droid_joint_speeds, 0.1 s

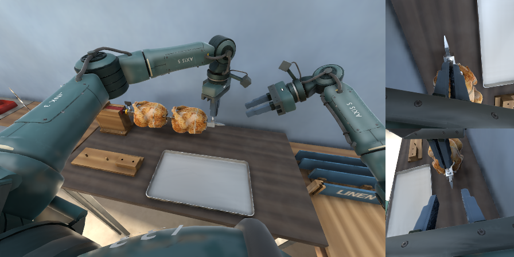R joints 67 16 -43 61 -80 87 -62, 569 -11 192, -12 81 -57, 99 14 0, 40. L joints 95 22 -88 72 -87 94 -55, 551 106 162, 1 0 -100, -96 27 -1, 5. Torso joints 393. Base. Camera 108 28 478, 70 25 -67, 34 -94 0

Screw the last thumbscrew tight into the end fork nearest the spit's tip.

[0.00, 0.00, 0.00, 0.00, 0.00, 0.00, 0.00, 0.64, -0.02, -0.02, 0.04, -0.03, -0.04, 0.00, -2.01, 1.00, 0.000, 0.000, 0.000, 0.00]
